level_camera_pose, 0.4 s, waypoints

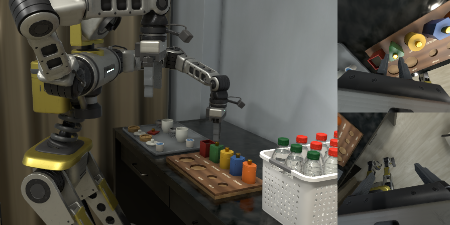R -35 184 1010, 0 100 0, -15 0 -99, 110. L 195 458 1491, 0 100 0, -29 0 -96, 26. Base. Camera 576, 1 24 97, 100 -2 0
R491546503500600500485500401110 L549615623500600500471500404026 B500500500

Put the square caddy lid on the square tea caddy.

L529613653500600500471500404026
